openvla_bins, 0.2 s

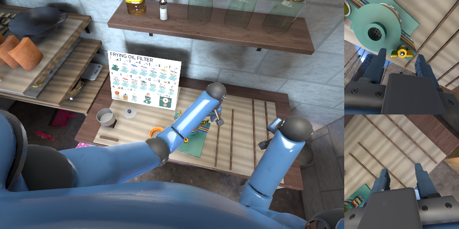R 434 78 672, 36 17 92, 65 66 -37, 50. L 167 24 819, -1 49 87, 99 -12 8, 58. Base. Camera 1734, 0 -49 -87

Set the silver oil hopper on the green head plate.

128 128 128 128 128 128 136 118 118 114 132 131 133 70 128 128 128
